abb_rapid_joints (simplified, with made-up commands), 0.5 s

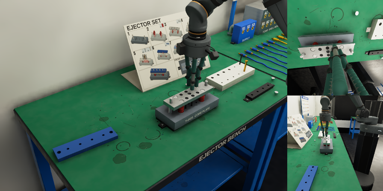R joints 33 14 32 101 -15 56 -41, 443 -356 115, -2 1 -100, -35 -94 0, 19. Torso joints 761. Base. Camera 790 575 722, -13 -82 -56, -99 16 0
MoveAbsJ [33.2,13.6,31.7,101.3,-15.4,56.0,-41.2], v10, fine, tool0;
g_MoveTo 18.8;
Set_torso [761.1];
Set_base [0.0,0.0,0.0];

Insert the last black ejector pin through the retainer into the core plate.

MoveAbsJ [41.1,15.3,28.4,100.2,-17.2,61.3,-52.2], v200, fine, tool0;
g_MoveTo 27.0;
Set_base [0.1,0.0,0.0];
